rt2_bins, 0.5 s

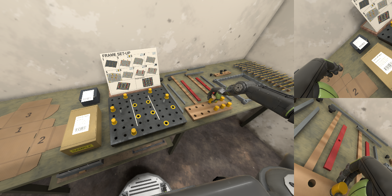R 502 -557 881, 0 0 -100, 100 -2 0, 17, tips 15 31 124, 24 63 125, 5 63 125, -10 40 62, -21 39 56. L 302 429 1179, 0 0 -100, -100 0 0, 96, tips 15 12 123, 21 -106 124, 4 -106 125, -13 -107 122, -28 -104 102. Base. Head -10 45. Camera 101 -15 1389, 70 -12 -71, -18 -98 0

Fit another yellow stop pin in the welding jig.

0 120 152 187 130 128 139 249 128 128 128 128 128 128 128 128 128 128 129 126 127 129 126 128 128 128 128 128 128 0 128 128 128 128 128 128 128 128 128 128 128 128 128 128 128 128 128 128 128 128
